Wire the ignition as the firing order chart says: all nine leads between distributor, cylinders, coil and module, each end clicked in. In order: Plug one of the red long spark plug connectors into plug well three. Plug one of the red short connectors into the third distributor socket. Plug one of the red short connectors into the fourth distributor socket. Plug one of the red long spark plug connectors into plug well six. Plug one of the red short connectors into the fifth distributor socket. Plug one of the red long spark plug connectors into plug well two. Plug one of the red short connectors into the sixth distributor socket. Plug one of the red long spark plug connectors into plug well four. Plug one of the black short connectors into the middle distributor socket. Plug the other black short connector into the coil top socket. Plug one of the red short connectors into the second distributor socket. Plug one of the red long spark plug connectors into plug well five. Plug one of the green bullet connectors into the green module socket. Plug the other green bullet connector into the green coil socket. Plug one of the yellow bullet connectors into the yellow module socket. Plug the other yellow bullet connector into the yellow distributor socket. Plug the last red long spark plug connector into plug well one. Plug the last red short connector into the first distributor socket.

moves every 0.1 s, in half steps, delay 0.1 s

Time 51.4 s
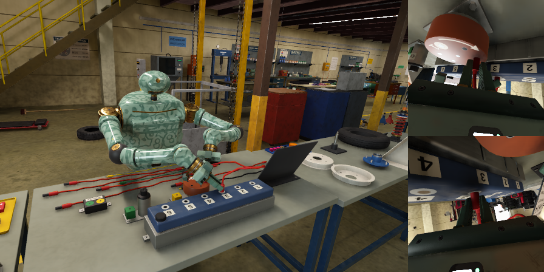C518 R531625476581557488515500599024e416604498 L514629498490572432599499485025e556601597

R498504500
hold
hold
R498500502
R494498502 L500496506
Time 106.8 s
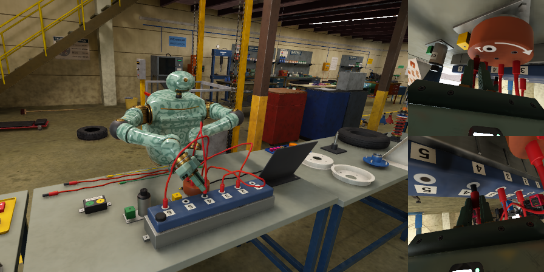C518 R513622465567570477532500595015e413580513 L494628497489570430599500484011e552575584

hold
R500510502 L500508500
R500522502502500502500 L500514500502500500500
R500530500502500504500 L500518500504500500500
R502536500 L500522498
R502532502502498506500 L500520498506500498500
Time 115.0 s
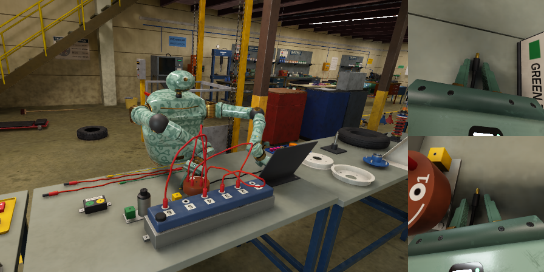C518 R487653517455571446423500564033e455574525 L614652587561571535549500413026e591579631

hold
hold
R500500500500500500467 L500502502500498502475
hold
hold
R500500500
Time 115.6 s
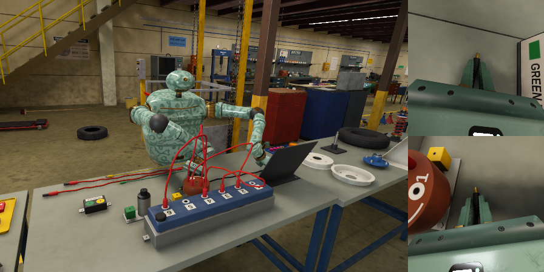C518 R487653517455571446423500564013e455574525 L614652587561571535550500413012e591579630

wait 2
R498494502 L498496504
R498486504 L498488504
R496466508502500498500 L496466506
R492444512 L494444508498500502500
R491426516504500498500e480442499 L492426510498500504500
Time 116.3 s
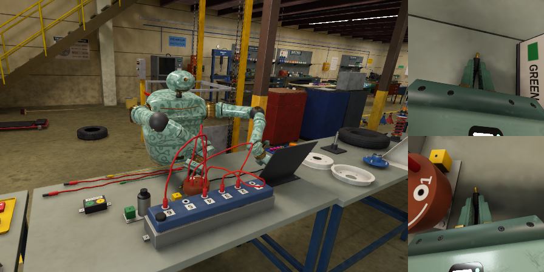C518 R487649518455572446423500564013e454571525 L613649588560571535550500413011e592577632

R489414520504502496500e474434501 L492414512498500504500
R489410520506502496500 L490408512498500506500
R491412520508504496500 L490410512496496508500
R493422520510508492500 L490422512494492512500
R495434518514512487500 L488434508491488516500
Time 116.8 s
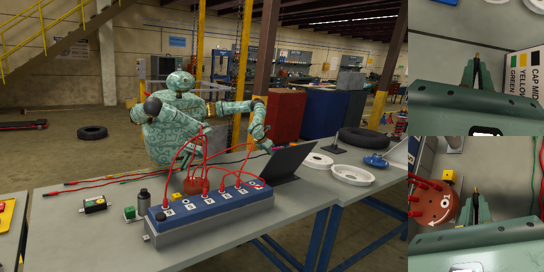C518 R484627523458576450424500565012e447553526 L611627591556576533550500414011e592565641

R497446514519514483500 L488444506487484521500
R498454512521518479500 L486452507485482523500
R500458512521520477500 L486458507483480525500
R502460512521520477500 L486460507481478525500
R500460512519520475500 L484460507479480523500
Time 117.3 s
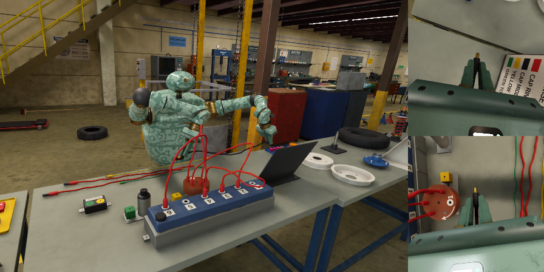C518 R484612527466589470434501575012e435544525 L607612592535589529563501422011e591558649

R498460512519520475500e447498488 L482460505479480521500
R494464506517520475500e447506486 L474462497479480521500
R488470492515518475500 L461470488479480521500
R477476475513518475500 L443480474479480519500
R466484459513518477500 L424486461481480515500
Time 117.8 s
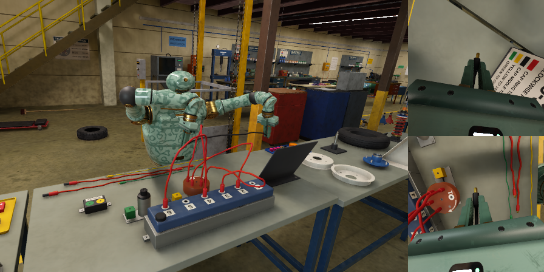C518 R483603528484598490449501586012e420544522 L601602592512598514576500435011e591556656

R460488452511516478500 L412490452481482515500
R458492446509516478500 L406494446479482515500
R456492444509518478500 L404496446479482513500
R456490444507518478500 L404496446479482513500e493484476
R456490444507516478500 L402496444479482513500
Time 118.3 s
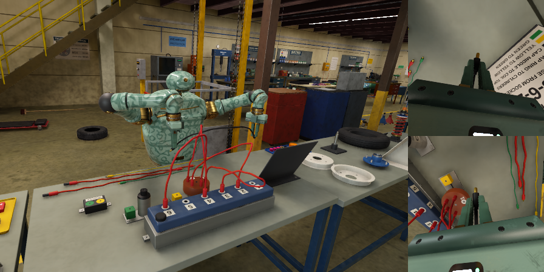C518 R473599515506600502465500594012e398553520 L578600579498600496587500450011e590553652

R456492446507516478500 L404496444476482511500
R458492446505516478500 L404500446476484511500
R458492448505516478500 L406504446476484511500
R460492448503516478500 L408512446476484509500
R460492450503516478500 L408522448476484507500
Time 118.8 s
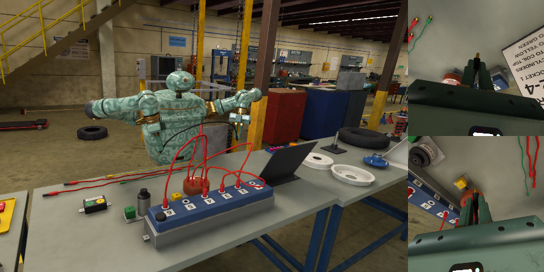C518 R461597500528596506480500598012e381562522 L552600563490596475594500465011e587549643

R462490449503516478500 L410528450478484507500e482486447
R462492451501516478500 L412532450478484507500
R462492451501516480500 L412534450478484505500
R462492451501516480500 L412536450476484505500
R464492451499514478500 L412536450476484505500
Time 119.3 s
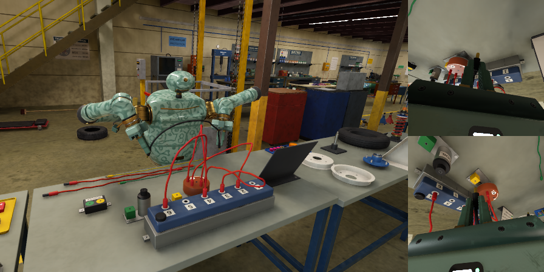C518 R451595486547588502495500600012e370569527 L528607549491589455598500481011e581546626

R464492451499514478500 L412534450476484503500
R462492451499516478500 L414534449476486503500
R464492451497516478500 L414534447478486503500
R472498455497514482500 L426530445480486501500
R484508463497512484500 L444524440482488499500
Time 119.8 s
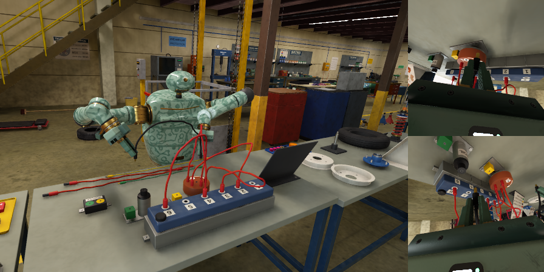C518 R441593472564576494509500600012e364573530 L504617535497578437600501496011e564547602

R503522474498508488500 L469518433486492501500
R519534483498504494500 L497510424492496500500
R532544491 L517504419
R538550494e514504489 L525502417e493524484
R538550494 L527502419e489524484
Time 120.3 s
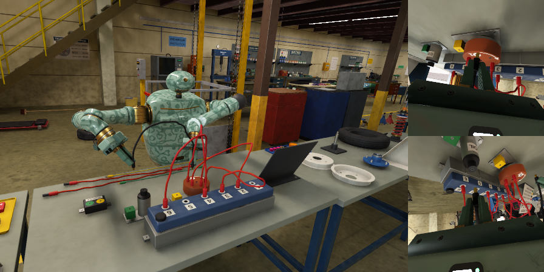C518 R443600465570571489515501599012e365577530 L498621516502572430600501503011e554554590

R534548495 L525502425e491526486
R528546497 L522504439e489524486
R518536499 L514506459
R510526502 L509508478498500498500
R504514502 L506504492
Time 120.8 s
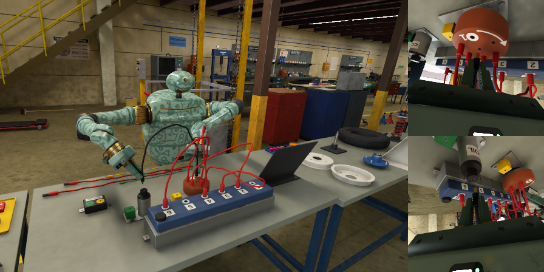C518 R451613463570571489515500599012e368578527 L504623498501572430600501503011e550560586

R500506502 L500504500
hold
hold
hold
hold
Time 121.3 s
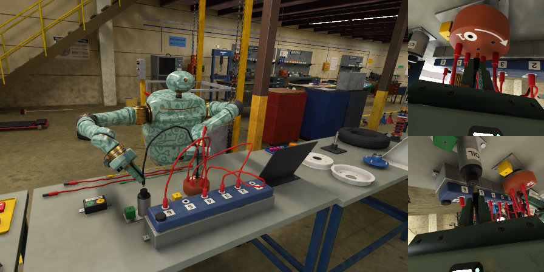C518 R452616463570570489515500599012e368579527 L504624497502571430600500503011e550562585

hold
R502500500490500500500 L500498502498500500500
R504504498482500503500 L498500502
R502506500486500503500 L498502502
R500508502 L498504502
R500510502 L500508502
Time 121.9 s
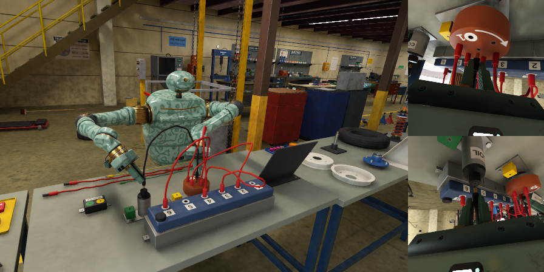C518 R452617463569570483515509598012e367580528 L504624497502570429600500503011e550562585

R500512500 L500512502
R500514500 L500514500
R498514502 L498514500
R498510502 L498510502
R500506500
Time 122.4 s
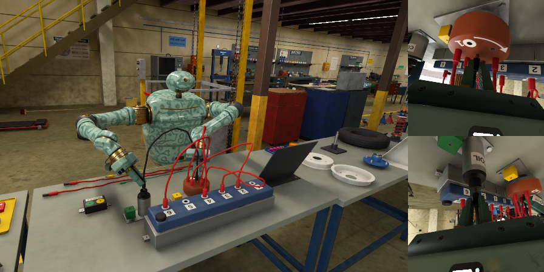C518 R452620463569570482515510598013e367581528 L504627497502570429600500503011e550564585

hold
hold
R500510500 L500510500
R500520500500500502500 L500518500
R502524500502500506500 L500522498504500502500
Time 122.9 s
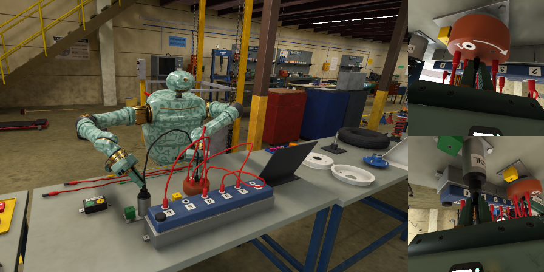C518 R452621463570570482516510598013e367581528 L504628497502570428600500503011e550565585

R502528500 L500528498508500502500
R502528500502500506500 L500526498508500500500
R502532500502500508500 L500532498
R502536500 L502536498
R502538500
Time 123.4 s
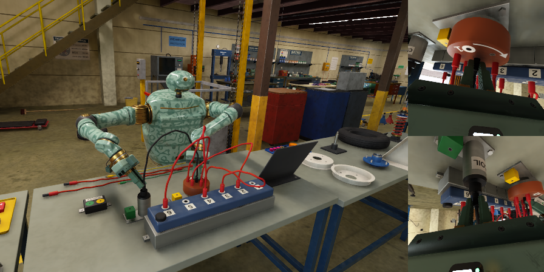C518 R452622463569570481517511598012e367581527 L504629497502570428600500503011e550566584

R502528500504498506500 L502526498
R500518500504498504500 L500516498506500502500
R500516500 L500514498
hold
R502516500502498504500 L502514500504500500500
